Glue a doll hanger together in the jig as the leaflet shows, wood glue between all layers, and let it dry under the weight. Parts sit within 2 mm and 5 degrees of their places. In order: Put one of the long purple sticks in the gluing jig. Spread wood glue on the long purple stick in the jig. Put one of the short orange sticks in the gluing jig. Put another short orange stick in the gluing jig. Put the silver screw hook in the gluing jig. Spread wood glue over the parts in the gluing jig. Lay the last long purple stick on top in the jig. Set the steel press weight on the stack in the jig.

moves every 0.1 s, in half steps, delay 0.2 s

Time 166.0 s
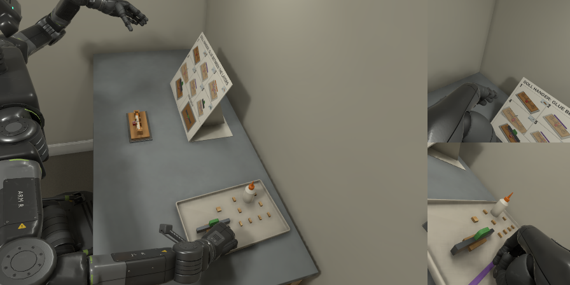C543 R529692350517597519564474572000t521543581i517552622m506543575r490540566l478539560e438626301 L441616536574561472470493405096t515512623i521394624m504394625r487393622l472396602e343639549

R497506501
R497506501
R499506502
R497498501
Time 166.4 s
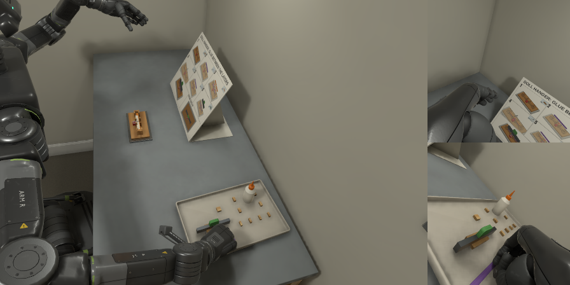C543 R529694350517597519565474572000t521543581i517552622m506543575r490540566l478539560e438626301 L441616536574561472470493405096t515512623i521394624m504394625r487393622l472396602e343639549

R498496499
hold
hold
hold
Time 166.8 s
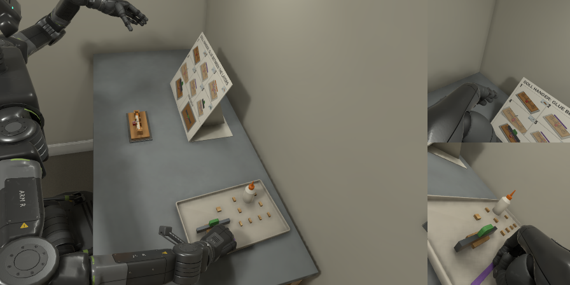C543 R529695350517597519564474572000t521543581i517551622m506543575r490540566l478539560e438626301 L441616536574561472470493405096t515512623i521394624m504394625r487393622l472396602e343639549

hold
R497498501
R499500504
R505500512
R512498521
R517498525
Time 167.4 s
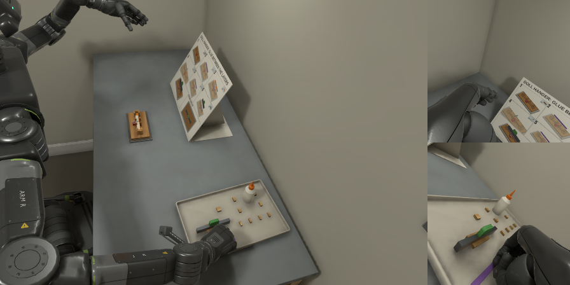C543 R529695350517597519564474572000t521543581i517551622m506543575r490540566l478539560e438626301 L441616536574561472470493405096t515512623i521394624m504394625r487393622l472396602e343638549

R517498525
R515496524
R515496524
R517496526
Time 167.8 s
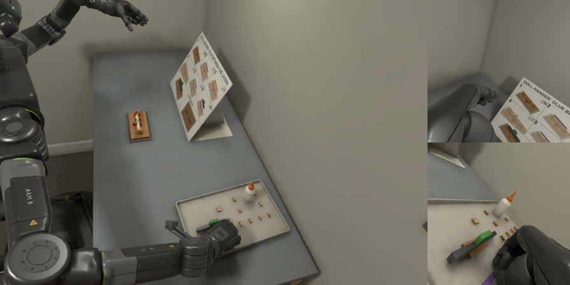C543 R532695355517597519565475572000t521543581i517551622m506543575r490540566l478539560e442626303 L441616536574561472470493405096t515512623i521394624m504394625r487393622l472396602e343639549

R515496524
R509496518
R503494505
R498480499
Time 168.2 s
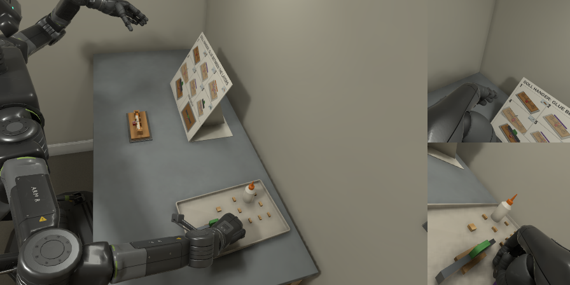C543 R536695359517597519564474572000t521543581i517551622m506543575r490540566l478539560e446627306 L441616536574561472470493405096t515512623i521394624m504394625r487393622l472396602e343638549

R498466499
R497470501
hold
hold
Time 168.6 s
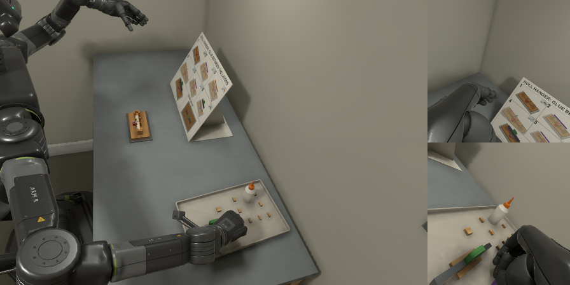C543 R536691360517597519564474572000t521543581i517551622m506543575r490540566l478539560e446626306 L441616536574561472470493405096t515512623i521394624m504394625r487393622l472396602e343638549

R498496499
hold
R498486499
R497472501
R497458501499500496500
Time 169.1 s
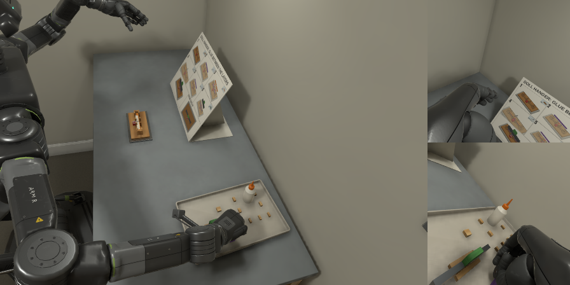C543 R536690360517597519564474572000t521543581i517551622m506543575r490540566l478539560e445626305 L441616536574561472470493405096t515512623i521394624m504394625r487393622l472396602e343639549

R496452499501500492500
R490454493499500485500
R483456486497500476500
R478466478497500476500e450506473
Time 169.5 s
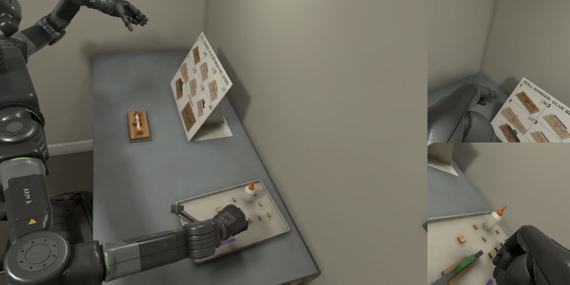C543 R536683359520596519564472572000t521543581i517551622m506543575r490540566l478539560e443626304 L441616536574561472470493405096t515512623i521394624m504394625r487393622l472396602e343639549

R471488465e452508478
R474514462499498504500
R481538469502498520500
R491546482505500525500
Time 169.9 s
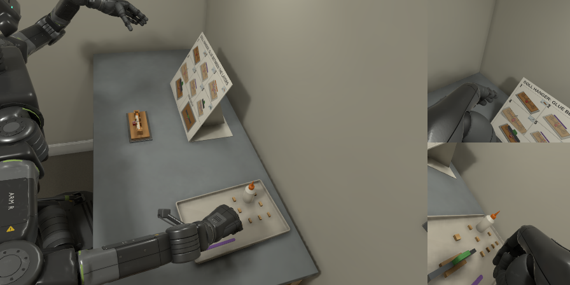C543 R532678354532593517560466573000t521543581i517551622m506543575r490540566l478539560e434626300 L441616536574561472470493405096t515512623i521394624m504394625r487393622l472396602e343638549

R495550490504500520500
R497538497500500513500
R498518499
hold
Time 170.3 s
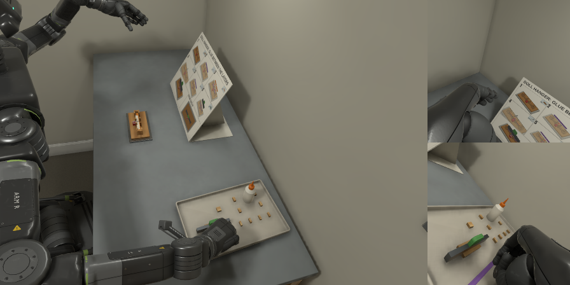C543 R530687350519596520563473572000t521543581i517551622m506543575r490540566l478539560e436627300 L441616536574561472470493405096t515512623i521394624m504394625r487393622l472396602e343639549

hold
hold
R498498499
R498504499
R496508501
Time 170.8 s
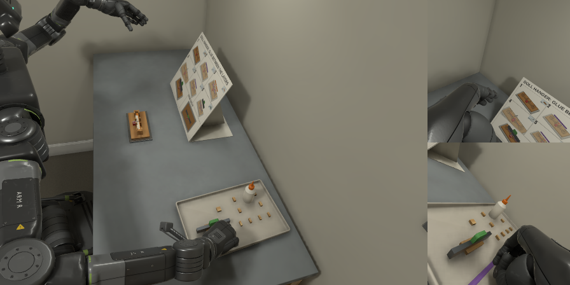C543 R530690350517597519564474572000t521543581i517551622m506543575r490540566l478539560e437627301 L441616536574561472470493405096t515512623i521394624m504394625r487393622l472396602e343639549

R496510501
R496510501
R497508501
R497506501
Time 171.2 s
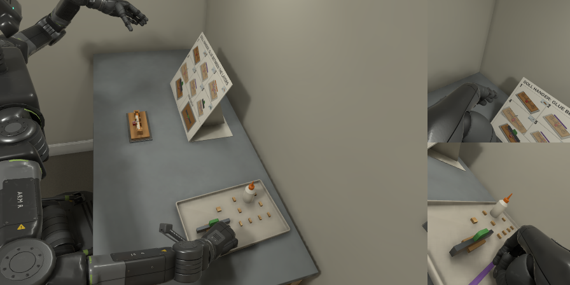C543 R529692350517597519564474572000t521543581i517551622m506543575r490540566l478539560e437627301 L441616536574561472470493405096t515512623i521394624m504394625r487393622l472396602e343639549

R497506501
R497508501
R499506502
R499506502
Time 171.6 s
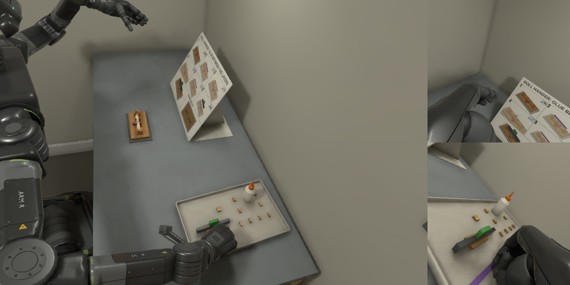C543 R529694350517597519564474572000t521543581i517551622m506543575r490540566l478539560e438627301 L441616536574561472470493405096t515512623i521394624m504394625r487393622l472396602e343639549

R497506501
R498508499
R498496499
hold
